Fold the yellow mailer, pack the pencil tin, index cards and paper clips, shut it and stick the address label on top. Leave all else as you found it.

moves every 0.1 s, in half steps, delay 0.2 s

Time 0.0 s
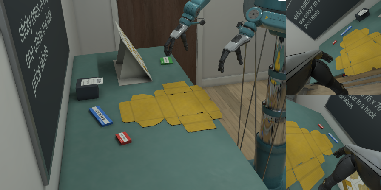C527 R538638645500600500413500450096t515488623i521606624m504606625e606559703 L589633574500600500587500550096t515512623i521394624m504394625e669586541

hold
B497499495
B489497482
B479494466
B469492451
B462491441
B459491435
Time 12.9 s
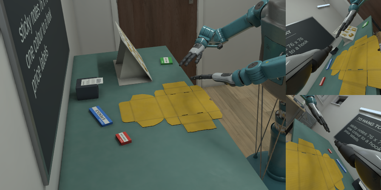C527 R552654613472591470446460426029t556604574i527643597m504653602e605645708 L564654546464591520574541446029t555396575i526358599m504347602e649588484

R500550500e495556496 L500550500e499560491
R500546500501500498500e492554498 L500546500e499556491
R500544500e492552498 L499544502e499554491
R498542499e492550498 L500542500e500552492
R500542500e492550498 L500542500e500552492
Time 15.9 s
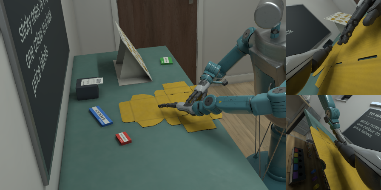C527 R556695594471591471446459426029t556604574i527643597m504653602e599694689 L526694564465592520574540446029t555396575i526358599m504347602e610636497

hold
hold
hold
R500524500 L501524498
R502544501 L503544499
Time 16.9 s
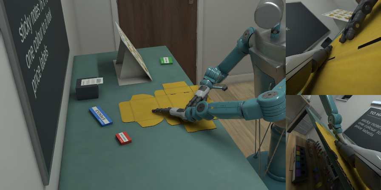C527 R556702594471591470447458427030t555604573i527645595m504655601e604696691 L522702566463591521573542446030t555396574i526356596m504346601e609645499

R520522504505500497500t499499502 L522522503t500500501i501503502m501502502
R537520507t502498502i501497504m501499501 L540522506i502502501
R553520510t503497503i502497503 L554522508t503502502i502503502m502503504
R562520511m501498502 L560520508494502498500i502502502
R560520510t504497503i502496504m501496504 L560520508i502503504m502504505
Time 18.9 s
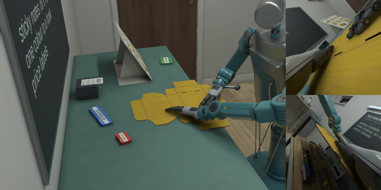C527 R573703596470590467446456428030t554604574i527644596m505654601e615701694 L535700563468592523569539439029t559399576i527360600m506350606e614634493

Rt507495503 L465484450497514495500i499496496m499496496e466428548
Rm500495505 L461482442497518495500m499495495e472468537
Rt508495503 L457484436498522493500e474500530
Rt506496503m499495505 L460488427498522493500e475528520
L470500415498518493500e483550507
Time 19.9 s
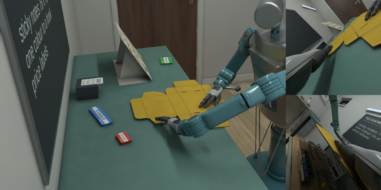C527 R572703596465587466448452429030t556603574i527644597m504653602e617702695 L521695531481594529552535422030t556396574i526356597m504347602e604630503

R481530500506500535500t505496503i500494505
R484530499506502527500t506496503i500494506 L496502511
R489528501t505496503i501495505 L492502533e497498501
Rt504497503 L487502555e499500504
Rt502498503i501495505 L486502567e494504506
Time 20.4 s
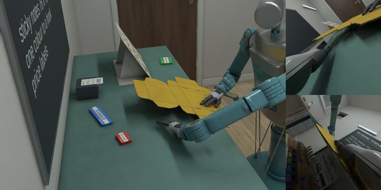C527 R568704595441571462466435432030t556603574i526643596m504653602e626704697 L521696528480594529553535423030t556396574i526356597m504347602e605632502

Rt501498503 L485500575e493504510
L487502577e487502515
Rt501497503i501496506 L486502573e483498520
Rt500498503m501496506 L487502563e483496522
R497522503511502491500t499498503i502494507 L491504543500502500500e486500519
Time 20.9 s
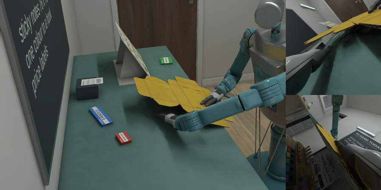C527 R568704595440570462467435432029t555604574i526643596m503653602e626704697 L518696546480594528553534422030t556396574i526356597m504347602e603632505

R503518503513502477500t498499503m502495506 L495510522500504500500e492508512
R507516504515502465500t499498503i502493507m502496505 L496512505500506500500
R511516505516502461500t497499503i502494506m502496505e450488491 L496514499500506500500
R509518505516500469500t496500503e459490490 L496510499500506500500
R503520503512500481500e478496491
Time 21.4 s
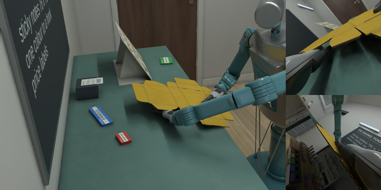C527 R570704596449578463459441431030t554604574i526644597m503654602e623703697 L517697555481594529551534421030t556396574i526356597m504347602e599633509

Rt496500502e490498493
Rt495501501m503495505
hold
R499522502511500493500i503493507m503494506
R503520503512500481500m503494505
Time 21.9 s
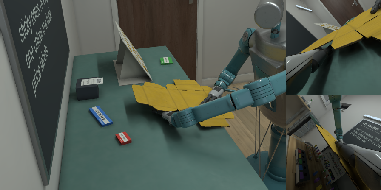C527 R572703596459584465453447430030t552604575i526644596m503655601e618702696 L516699555482594529549534420030t556396574i526356597m504347602e598635510

R510518503515500471500i503492508m503493507 L500498500
R508518502514500475500t497500501i503491509m503492508 L504482501501504498500
Rm503493507 L511462504501510498500
Rt498500500m503493508 L520448508500520500500
Rt504500499i502491510m502492509 L529446513500530500500
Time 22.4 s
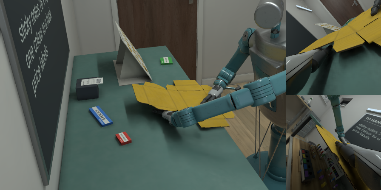C527 R573703596468589466447454429031t550605576i527645594m504656598e616701695 L517697555482594529548534419030t556396574i526356597m504347602e599634510

Rt505500499 L537454516500536500500
Rt506499499i501490511m501490512 L545466518498536499500
Rt504499499i501489512m501489513 L551490518498528499500
Ri500488512 L555514517500520500500t503501499
Ri500488512m500489513 L551532512t504501499
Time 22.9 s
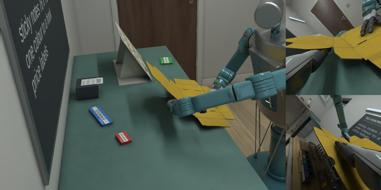C527 R573703596468588466447453429032t553605575i528645594m506658596e616701695 L525685559490594533526534410029t552395575i526356597m504347602e599628510

Rm500488513 L541536509t506502499
Rm500489511 L534530506t508502499
Ri499490510 L528520504t510503500
Rt500499501m499490509 L527512502t511504500
Rt500499502 L527512502t511504500
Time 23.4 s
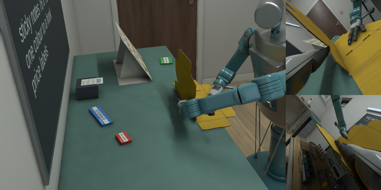C527 R574703596469589466447454429028t555604573i528643597m506652603e615701695 L536690562493594534519535408028t549394574i526356597m504347602e604627504

Ri499491509m499491509 L534518500t508504501
Rt499500502 L536522499
R499526504t500499501 L526518498t509504500
Rm500492508 L509510499t510504500
Rt498500501 L490502499t508504501
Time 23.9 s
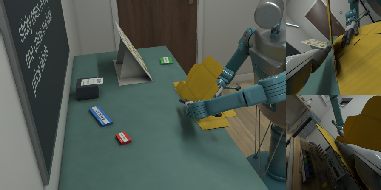C527 R574703596469589466447454428028t555604574i527643598m504652603e615701695 L544693562493594534519535408029t553395574i526356597m504347602e609627499

Rt495501502i499492508 L471496497
Rt501499501m499493507 L449496488500500500500t507503501
Rt500499501 L434500477498494499500t503502501
Rt502499501 L442510459497486501500t502501501
Rt504498501 L461518444499480502500t505502500
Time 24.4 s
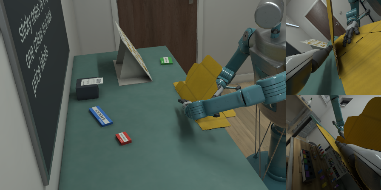C527 R574703596469589466447454428027t552605575i527643598m504652603e615701695 L539692561493594534519535408031t559398574i526356597m504347602e605628502

Rm499493506 L482520444500480500500
Rt505498501i500492507m500494506 L493516456500484500500t497498500
Ri500493507 L497510476t493497500
Rt505497501 Lt492496500
Ri499492508
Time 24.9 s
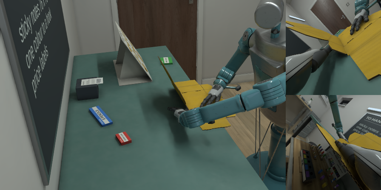C527 R574703596469589466447454428028t554605574i527643597m504652603e615701695 L530695550489594532532534412033t564400575i526356597m504347602e605632502

Ri499492508 Lt499500500
Lt501500500
Rt505497502m498494506 Lt500500499
Ri498493508 Lt499499500
Rt505497502 L498502499
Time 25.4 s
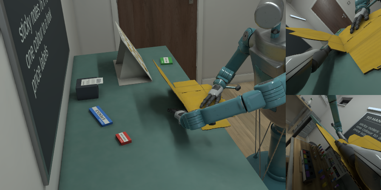C527 R573703596470589466447455428029t555604574i527643597m505653602e615701695 L530695548488594532533534412030t556397575i526356597m504347602e605632502

Rt503498502
Ri498493507m498495506
Rt504498502
Ri499493507
Rt504497502m499495505
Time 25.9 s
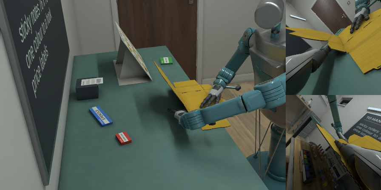C527 R574703596470589466447455428029t556604574i526643597m504653602e615701695 L530695548488594532533534412030t555396574i526356597m504347602e605632502

R497516503m499496504 L501502490498502499500
R497502503 L510502476496506499500
R497490503m499495505 L520498456494512498500
R495480503510498495500i499494506m499496504 L532496437492518498500
R489472507512492495500t499501499i499496504 L534496431490518497500
R480464511514484494500t497502499i499497503m500501499 L527498446490514497500
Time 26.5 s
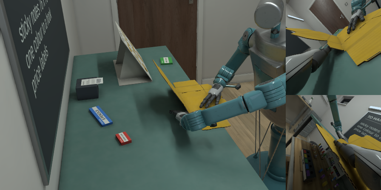C527 R574701597471590468447457427029t558602576i527641599m504651604e613701694 L533695544490595530529532410029t555396574i526356597m504347602e606632500

R472462515517478493500i500503497m501504496 L516500467494510498500
R467466517517472493500t498502499i501506494m501504495 L507500485
R464470520519470491500i501506494
R464468520519470491500t500500499
R465470518519470491500i500501498 L500502500
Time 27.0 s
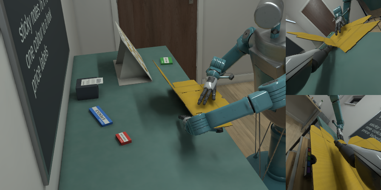C527 R569693600479595476458469415027t556603575i526640601m504652604e598691694 L539695532494596526519526405029t555396574i526356597m504347602e608631498

R465470518518468491500t499500500m500501500
R465472518518468491500
R467470519519470491500
R467470517519470491500
R467472517518470491500
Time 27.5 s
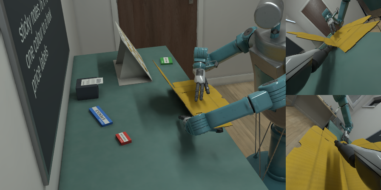C527 R560685606491599489482488402030t555604574i527643597m504654601e584676694 L539695532494597526519526405029t555396574i526356597m504347602e608631499

R472478515515474492500t501500500
R480484511512482495500
R487490507507490498500
hold
hold
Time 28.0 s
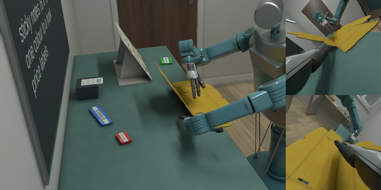C527 R553679610499600502506502400029t556604574i527643597m504654602e576665688 L539695532494597526519526405029t555396574i526356597m504347602e608631499

R500502500502500501500
hold
R500500500
hold
hold
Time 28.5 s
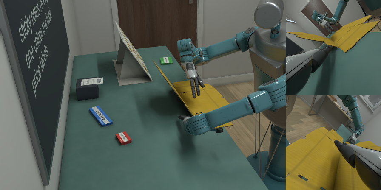C527 R552678611499600504508504400029t556604574i527643597m504654602e575664687 L539695532494596526519526405029t555396574i526356597m504347602e608631499

hold
L502500501
hold
hold
L500500500
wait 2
Rt510492504i499496505m500497502
Rt522468520i497486515m500487511 L500500500
Rt514438538i496476521m500471519
Rt481414546i496468522m500469518
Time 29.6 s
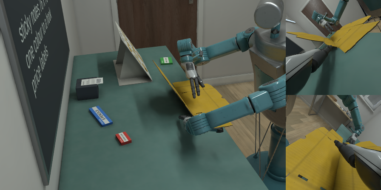C527 R552678611499600504508504400030t558603575i527643597m504653603e575664687 L539695532494596526519526405029t555396574i526356597m504347602e608631498

Rt442412532i497476514m500471512
Rt448444515i498485507m500481506
Rt464468499m500487502
hold
Rt493493498
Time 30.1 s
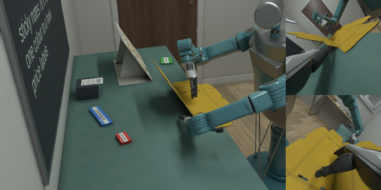C527 R552678611499600504508504400096t525497626i521607624m504611625e575664687 L539695532494596526519526405029t555396574i526356597m504347602e608631498

hold
hold
hold
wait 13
R500522500500496500500 L516500501500496500500e521500479
R501540503500494500500 L529500501500494500500e535498467
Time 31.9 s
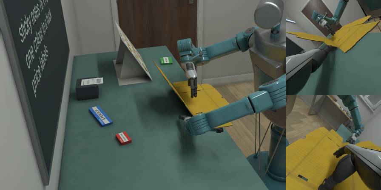C527 R552678611499600504508504400096t515488623i521606624m504607625e575664687 L539695532494596526519526405029t555396574i526356597m504347602e608631498

R501540503 L523498501e529498475
R500530500
R498524499
R499530502 L503502499
R499530502 L518496503
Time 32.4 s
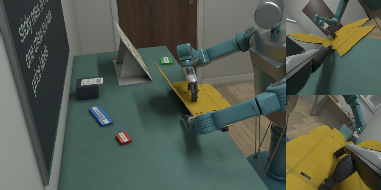C527 R552684611499600502511503401096t515488623i521606624m505606624e578668689 L543694532494597525522526406029t555396574i526356597m504347602e614631494

Rm498501502 L537486509
L551476518i500502502
Rm498501503 L556472528
Rm498501503 L555474540i502501501e551488472
L548476548i503499498e538492480
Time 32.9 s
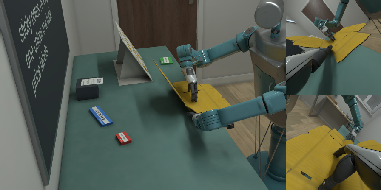C527 R552685611498600499511499401096t515487623i521606624m505606624e578669690 L551691535493597525522526406029t555396574i525358599m504347602e623626488

Rm497502503 L528486551i503497496e517490493
L510494549i500498497m502499499e497490503
L499500531e490498505
L495500509i499500500m502499498
L495502484m501499499
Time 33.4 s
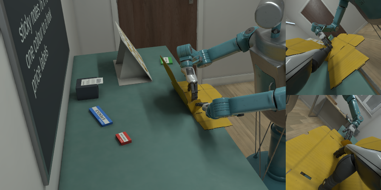C527 R552685611498600498511498401096t515487623i521606624m505605626e579669690 L560687547494597525522526406029t555396574i527357597m504347603e627624486

Rm497503501 L490504464m501499499
L487506440
L492508424m499500500
L518512434504500499500
L547518456510500501500m499501501
